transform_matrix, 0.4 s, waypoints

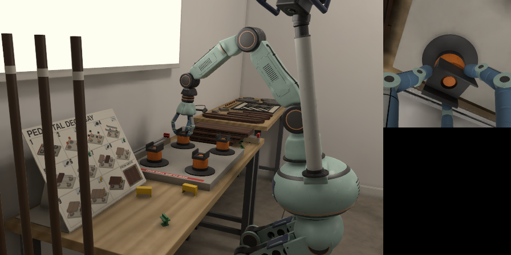R 494 -88 100, 7 0 -100, 3 100 0, 54, tips 0 -33 146, 31 19 146, -32 18 147. Base. Camera -104 1478 499, 33 -92 -22, -94 -35 5
matrix: -0.997 0.029 0.075 0.494 0.029 1.000 0.000 -0.088 -0.075 0.002 -0.997 0.100; gripper: 0.054; thumb: 0.000 -0.033 0.146; index: 0.031 0.019 0.146; middle: -0.032 0.018 0.147
base: 0.000 0.000 0.000

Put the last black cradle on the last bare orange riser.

matrix: -0.998 0.031 0.061 0.493 0.030 1.000 -0.003 -0.087 -0.061 -0.001 -0.998 0.098; gripper: 0.076; thumb: 0.000 -0.046 0.146; index: 0.041 0.024 0.147; middle: -0.041 0.024 0.146
